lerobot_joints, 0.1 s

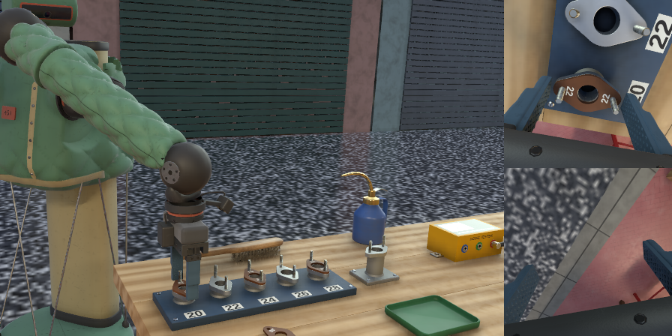R joints 94 19 -64 117 106 -112 102, 538 75 332, 0 0 -100, 0 100 0, 110. L joints 112 13 119 79 -120 -64 -124, 687 843 48, 0 0 -100, 71 71 0, 74. Torso joints 565. Camera 1470 1233 454, -92 -32 -22, -34 94 4
{"right_j1.pos": 94.3, "right_j2.pos": 18.7, "right_j3.pos": -64.2, "right_j4.pos": 117.1, "right_j5.pos": 106.5, "right_j6.pos": -112.0, "right_j7.pos": 102.5, "right_grip.pos": 100, "left_j1.pos": 111.6, "left_j2.pos": 13.3, "left_j3.pos": 118.8, "left_j4.pos": 78.7, "left_j5.pos": -119.9, "left_j6.pos": -63.6, "left_j7.pos": -124.5, "left_grip.pos": 67, "t1.pos": 565.1}

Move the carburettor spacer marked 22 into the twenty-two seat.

{"right_j1.pos": 94.3, "right_j2.pos": 18.7, "right_j3.pos": -64.2, "right_j4.pos": 117.1, "right_j5.pos": 106.5, "right_j6.pos": -112.0, "right_j7.pos": 102.5, "right_grip.pos": 100, "left_j1.pos": 111.6, "left_j2.pos": 13.3, "left_j3.pos": 118.8, "left_j4.pos": 78.7, "left_j5.pos": -119.9, "left_j6.pos": -63.6, "left_j7.pos": -124.5, "left_grip.pos": 52, "t1.pos": 565.1}
